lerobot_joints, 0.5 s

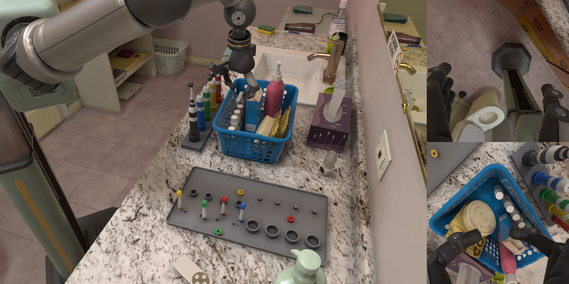R joints 130 44 -125 104 -72 24 42, 545 -263 219, 8 7 -99, -26 97 5, 36, tips 0 -32 129, 23 102 129, 0 23 131, -23 102 129. L joints 159 49 -107 140 -79 56 -91, 301 206 345, 0 0 -100, 0 -100 0, 126, tips 0 76 145, 23 -74 147, 0 -74 147, -23 -74 147. Torso joints 763. Base. Camera 161 -924 670, 32 70 -64, 91 -42 0
{"right_j1.pos": 130.1, "right_j2.pos": 43.8, "right_j3.pos": -124.6, "right_j4.pos": 103.7, "right_j5.pos": -72.2, "right_j6.pos": 24.5, "right_j7.pos": 41.8, "right_grip.pos": 29, "right_thumb_x.pos": 0.0, "right_thumb_y.pos": -31.5, "right_thumb_z.pos": 129.4, "right_index_x.pos": 23.0, "right_index_y.pos": 102.2, "right_index_z.pos": 129.1, "right_middle_x.pos": 0.0, "right_middle_y.pos": 22.7, "right_middle_z.pos": 130.9, "right_ring_x.pos": -23.0, "right_ring_y.pos": 102.1, "right_ring_z.pos": 129.4, "left_j1.pos": 158.8, "left_j2.pos": 49.4, "left_j3.pos": -107.3, "left_j4.pos": 140.3, "left_j5.pos": -79.5, "left_j6.pos": 55.5, "left_j7.pos": -90.8, "left_grip.pos": 100, "left_thumb_x.pos": 0.0, "left_thumb_y.pos": 75.7, "left_thumb_z.pos": 144.9, "left_index_x.pos": 23.0, "left_index_y.pos": -74.0, "left_index_z.pos": 146.6, "left_middle_x.pos": 0.0, "left_middle_y.pos": -74.0, "left_middle_z.pos": 146.6, "left_ring_x.pos": -23.0, "left_ring_y.pos": -74.0, "left_ring_z.pos": 146.6, "t1.pos": 762.6, "forward.pos": 0.0, "left.pos": 0.0, "turn_left.pos": 0.0}

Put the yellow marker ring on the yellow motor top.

{"right_j1.pos": 134.7, "right_j2.pos": 52.8, "right_j3.pos": -129.9, "right_j4.pos": 105.7, "right_j5.pos": -76.4, "right_j6.pos": 24.0, "right_j7.pos": 33.4, "right_grip.pos": 16, "right_thumb_x.pos": 0.0, "right_thumb_y.pos": -22.5, "right_thumb_z.pos": 127.0, "right_index_x.pos": 23.0, "right_index_y.pos": 100.2, "right_index_z.pos": 131.1, "right_middle_x.pos": 0.0, "right_middle_y.pos": 12.5, "right_middle_z.pos": 127.7, "right_ring_x.pos": -23.0, "right_ring_y.pos": 100.1, "right_ring_z.pos": 131.4, "left_j1.pos": 158.9, "left_j2.pos": 49.3, "left_j3.pos": -107.3, "left_j4.pos": 140.1, "left_j5.pos": -79.6, "left_j6.pos": 55.6, "left_j7.pos": -90.9, "left_grip.pos": 100, "left_thumb_x.pos": 0.0, "left_thumb_y.pos": 75.7, "left_thumb_z.pos": 144.9, "left_index_x.pos": 23.0, "left_index_y.pos": -74.0, "left_index_z.pos": 146.6, "left_middle_x.pos": 0.0, "left_middle_y.pos": -74.0, "left_middle_z.pos": 146.6, "left_ring_x.pos": -23.0, "left_ring_y.pos": -74.0, "left_ring_z.pos": 146.6, "t1.pos": 761.6, "forward.pos": 0.0, "left.pos": 0.0, "turn_left.pos": 0.0}
